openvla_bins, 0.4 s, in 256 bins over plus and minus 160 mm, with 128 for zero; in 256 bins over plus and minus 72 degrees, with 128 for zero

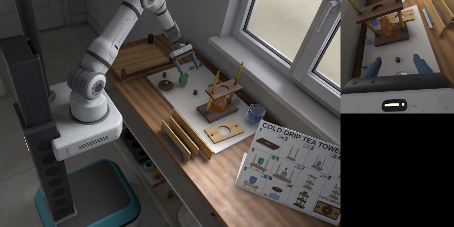R 100 -217 1601, 43 90 10, -85 44 -30, 81. Base. Camera 1884, 11 -69 -71

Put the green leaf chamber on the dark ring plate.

107 119 150 117 110 109 189 128 128 128
